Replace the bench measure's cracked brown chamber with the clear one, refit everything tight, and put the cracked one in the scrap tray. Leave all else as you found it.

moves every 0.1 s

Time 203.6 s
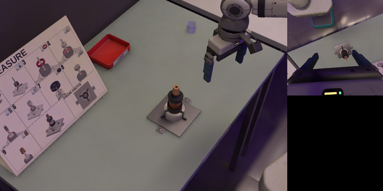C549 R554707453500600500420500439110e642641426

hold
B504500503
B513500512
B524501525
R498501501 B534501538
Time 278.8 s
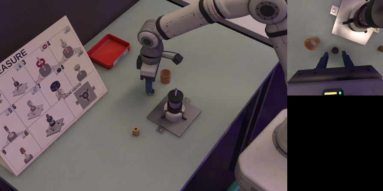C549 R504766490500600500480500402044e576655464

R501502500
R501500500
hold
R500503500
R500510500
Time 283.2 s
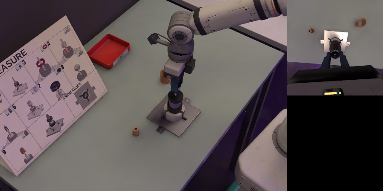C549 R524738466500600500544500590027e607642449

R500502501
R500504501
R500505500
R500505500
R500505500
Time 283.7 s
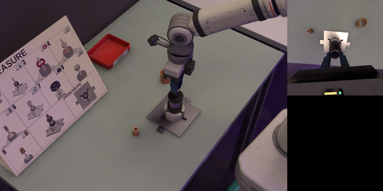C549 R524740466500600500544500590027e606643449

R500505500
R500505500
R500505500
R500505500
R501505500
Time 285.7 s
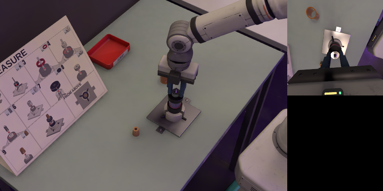C549 R524747466500600500590500456027e603643450

R500500500500561500500
R500500500500561500500
R500500500500560500500
R500500500500560500500
R500500500500560500500
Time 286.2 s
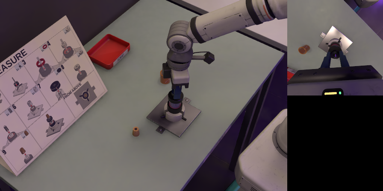C549 R524747466500600500500500400027e603643450

R500500500500560500500
R500500500500560500500
R501500500500560500500
R501500500500560500500
R500500500500560500500
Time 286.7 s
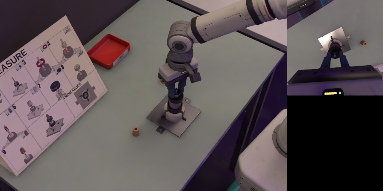C549 R524747466500600500411500455027e604643450

R500500500500561500500
R500500500500561500500
R500500500500560500500
R500500500500560500500
R500500500500560500500
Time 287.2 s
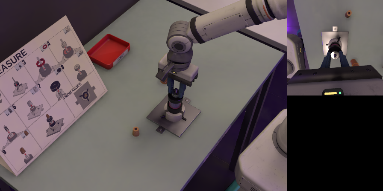C549 R524747466500600500421500561027e603643450

R500500500500560500500
R500500500500560500500
R500500500500556500500
R500500500500536500500
hold
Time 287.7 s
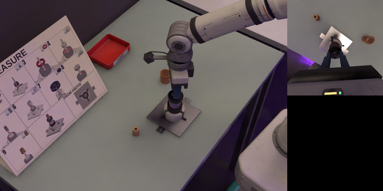C549 R524747466500600500495500600027e603643450

R500500500500502500500
hold
R500500500500501500510
R500500500500500500507
hold
hold
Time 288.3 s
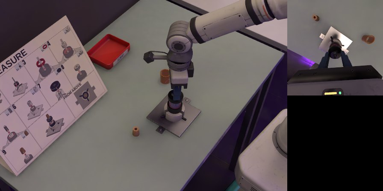C549 R524747466500600500496500600034e603643450

R500500500500496500506
R500500500500476500500
R500500500500454500500
R500500500500442500500
R500500500500440500500
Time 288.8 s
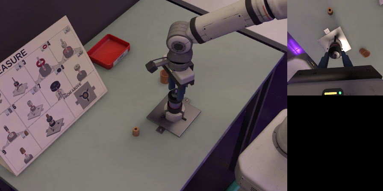C549 R524747466500600500442500582040e603643450

R500500500500440500500
R500500500500440500500
R500500500500440500500
R501500500500440500500
R501499500500440500500
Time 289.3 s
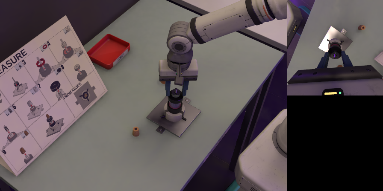C549 R524747466500600500401500485040e603643450

R500499500500439500500
R500500500500439500500
R500500500500440500500
R500500500500440499500
R500500500500440499500
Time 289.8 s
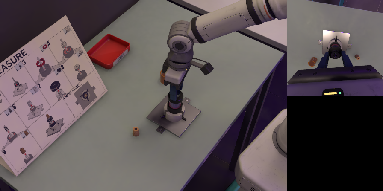C549 R524747466500600500471500404040e603643450

R500500500500440500500
R500500500500440500500
R500500500500440500500
R500500500500440500500
R500499500500440500500
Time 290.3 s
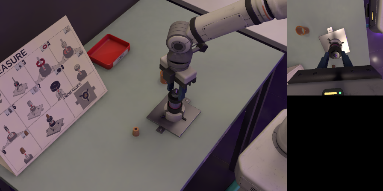C549 R524747466500600500573500431040e603643450

R500499500500440500500
R500500500500440500500
R500500500500440500500
R500500500500440501500
R500500500500440501500
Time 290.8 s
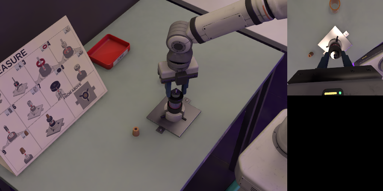C549 R524747466500600500594500535040e603643450

R501500500500440500500
R500500500500444500475
R500500500500464500500
hold
R500499500500498500500
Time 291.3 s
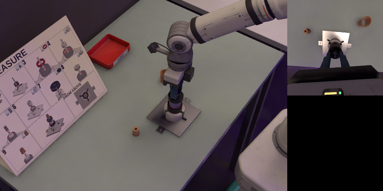C549 R524747466500600500544500590027e603643450

hold
hold
R500499500500504500500
R500500500500525500500
R500500500500547500500
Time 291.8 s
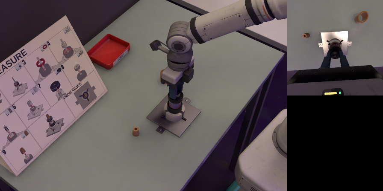C549 R524747466500600500564500577026e603643450

R500500500500558500500
R500500500500560500500
R500500500500560500500
R500500500500560500500
R500500500500560500500
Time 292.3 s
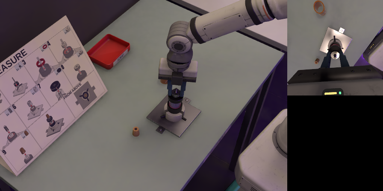C549 R524747466500600500597500477026e603643450

R500500500500561500500
R500500500500561500500
R500500500500560500500
R501500500500560500500
R501500500500560500500
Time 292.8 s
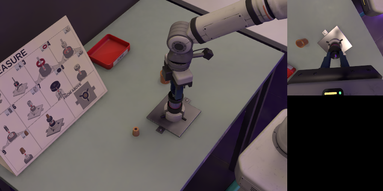C549 R524747466500600500522500402026e603643450

R500500500500560500500
R500500500500560499500
R500500500500560499500
R501500500500561500500
R501500500500561500500
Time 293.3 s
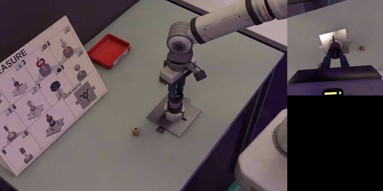C549 R524747466500600500422500437026e603643450

R501500500500560500500
R500500500500560500500
R500500500500560500500
R500500500499560500500
R500500500499560500500
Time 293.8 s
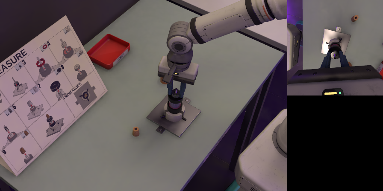C549 R524747466500600500409500542026e603643450

R500500500500561500500
R500500500500561500500
R500500500500560500500
R500500500500556500500
R500500500500535500500
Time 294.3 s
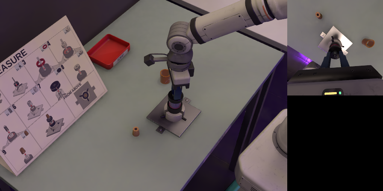C549 R524747466500600500491500600026e603643450

R500500500500513500500
hold
hold
R500500500500500500510
R500500500500500500508
hold
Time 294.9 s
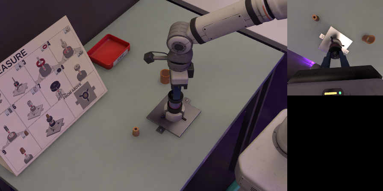C549 R524747466500600500496500600032e603643450

hold
R500499500500496500506
R500499500500475500500
R500500500500453500500
R500500500500442500500
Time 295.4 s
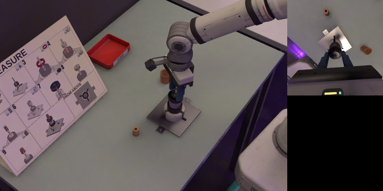C549 R524747466500600500452500587040e603643450

R500500500500440500500
R500500500500440500500
R500500500500440500500
R500500500500440500500
R501500500500440500500
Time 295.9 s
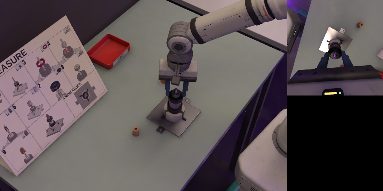C549 R524747466500600500400500495040e603643450

R501499500500440500500
R500499500500440500500
R500500500500440500500
R500500500500440500500
R500500500500440500500
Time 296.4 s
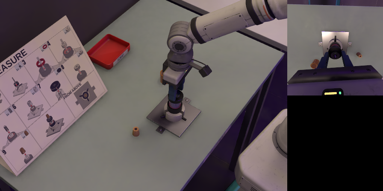C549 R524747466500600500460500408040e603643450

R500500500500440500500
R500500500500440500500
R500500500501440500500
R500500500501440500500
R500500500500440500500
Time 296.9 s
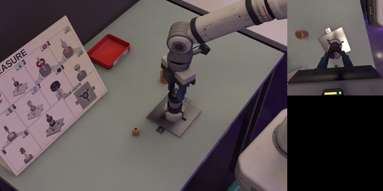C549 R524747466500600500564500423040e603643450

R500500500500440500500
R500500500500439500500
R500499500500439500500
R500499500500440500500
R500500500500440500500
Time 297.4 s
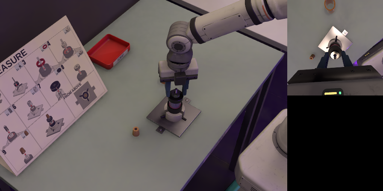C549 R524747466500600500597500524040e603643450

R500500500500440500500
R500500500500440500500
R500500500500444501475
R500500500500465501500
R500499500500487500500
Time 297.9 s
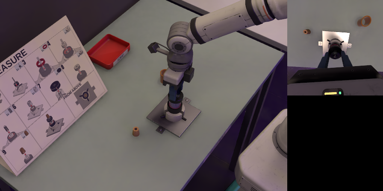C549 R524747466500600500544500590033e603643450

hold
R500500500
hold
R500500500500504500500
R500500500500525500500
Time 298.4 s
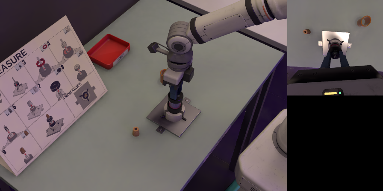C549 R524747466500600500549500587026e603643450

R500500500500547500500
R500500500500558500500
R500500500500560500500
R500500500500560500500
R500500500500560500500
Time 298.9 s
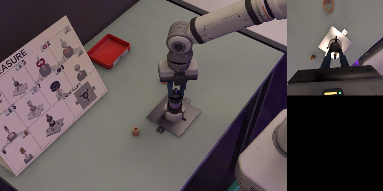C549 R524747466500600500600500499026e603643450

R500500500500560500500
R500500500500561500500
R501500500500561500500
R501500500500560500500
R500500500500560500500
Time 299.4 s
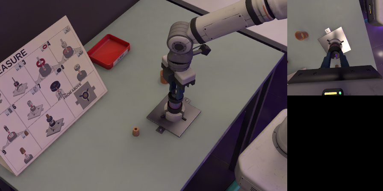C549 R524747466500600500543500410026e603643450

R500500500500560500500
R500500500500560500500
R500500500500560500500
R500500500500560500500
R500500500500561500500
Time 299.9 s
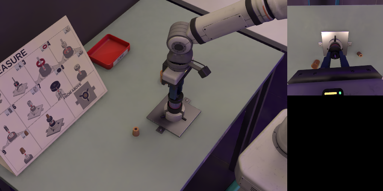C549 R524747466500600500438500421026e603643450

R501500500500561500500
R501500500500560500500
R500500500500560500500
R500500500499560500500
R500500500499560500500
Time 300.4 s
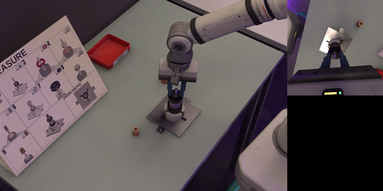C549 R524747466500600500402500521026e603643450

R500500500500560500500
R500500500500560500500
R500500500500561500500
R500500500500561500500
R500500500500556500500
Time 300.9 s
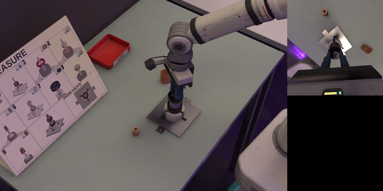C549 R524747466500600500475500597026e603643450

R500500500500535500500
R500500500500513500500
hold
hold
R500500500500500500510
R500500500500500500508
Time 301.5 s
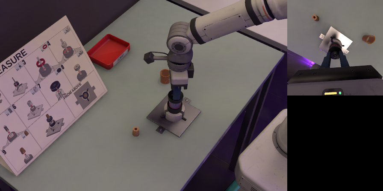C549 R524748466500600500496500600027e603643450

hold
hold
R500500500500496500504
R500500500500475500500
R500500500500453500500
